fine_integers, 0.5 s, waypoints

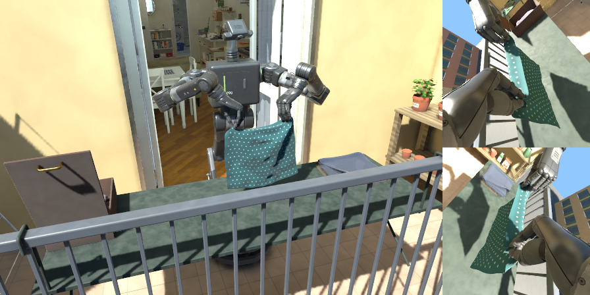R 520 -126 1137, 10 -1 -99, 12 99 0, 0, tips 14 38 124, 19 50 125, 4 50 125, -12 47 122, -28 49 109. L 506 116 1137, 10 3 -99, -23 97 1, 0, tips 16 -42 125, 24 -51 126, 4 -51 125, -13 -47 122, -28 -49 109. Base. Camera 1770 -418 1623, -89 16 -42, 20 98 -4
51952,-12579,113692,1794,30356,-108,0,1424,3771,12449,1944,5004,12539,438,4998,12508,-1225,4665,12173,-2793,4874,10927,50582,11558,113707,-3486,30176,275,0,1595,-4169,12460,2440,-5142,12605,393,-5104,12548,-1271,-4730,12170,-2795,-4919,10923,0,0,0

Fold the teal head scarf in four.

51945,-12513,113709,1795,30352,-123,0,1873,6693,11164,1947,3300,11842,478,4290,12133,-1225,4659,12173,-2785,4870,10927,50578,11643,113702,-3504,30180,236,0,1905,-7065,11052,1899,-3416,11822,500,-4399,12155,-1255,-4718,12113,-2787,-4915,10924,-1978,-6857,-1
